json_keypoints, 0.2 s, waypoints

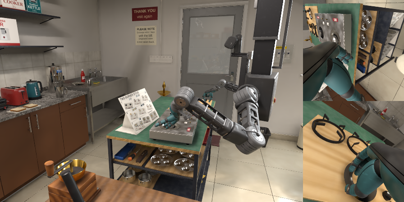R 501 -485 967, 10 2 -99, 99 3 10, 30, tips 15 24 124, 23 69 125, 6 69 125, -10 40 66. L 346 642 1105, 71 29 -64, -3 92 38, 96, tips 15 12 123, 21 -106 124, 4 -106 125, -13 -107 122. Base. Camera -154 1476 1496, 54 -80 -26, -83 -56 0
{"right": {"points": [488.4, -487.1, 1086.1, 475.9, -485.6, 964.2, 525.6, -484.1, 969.4], "thumb": [14.8, 24.1, 124.3], "index": [23.4, 69.0, 125.2], "middle": [5.9, 69.1, 125.2], "ring": [-9.9, 40.1, 66.0]}, "left": {"points": [260.7, 607.9, 1182.2, 344.6, 695.8, 1127.3, 347.7, 588.6, 1083.1], "thumb": [15.1, 12.0, 123.1], "index": [21.1, -105.7, 124.2], "middle": [4.0, -106.2, 125.3], "ring": [-12.6, -106.9, 121.5]}, "base": [0.0, 0.0, 0.000]}

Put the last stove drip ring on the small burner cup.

{"right": {"points": [497.5, -565.9, 1067.7, 477.8, -564.5, 946.8, 527.7, -567.6, 949.0], "thumb": [14.9, 24.0, 124.3], "ring": [-9.9, 40.4, 65.6]}, "left": {"points": [260.8, 607.8, 1182.5, 344.7, 695.8, 1127.7, 347.8, 588.6, 1083.4]}, "base": [0.0, -0.1, 0.000]}
